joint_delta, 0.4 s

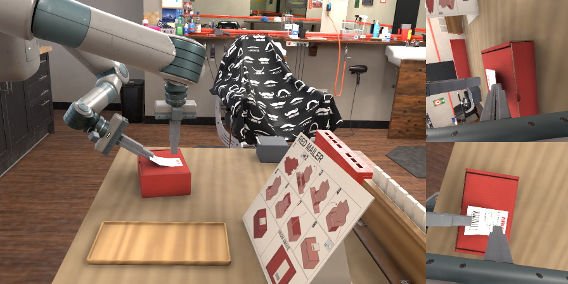R joints 73 2 -102 88 73 -70 -1, 514 141 128, -1 13 -99, 100 2 -1, 0. L joints 44 35 -117 130 -28 -103 19, 432 153 107, 84 1 -54, -54 -1 -84, 0. Torso joints 864. Base. Camera 346 -1201 594, 21 93 -31, 98 -21 3

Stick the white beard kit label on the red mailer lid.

R465479486449473526484500 L495499498493496504503499 B500500500
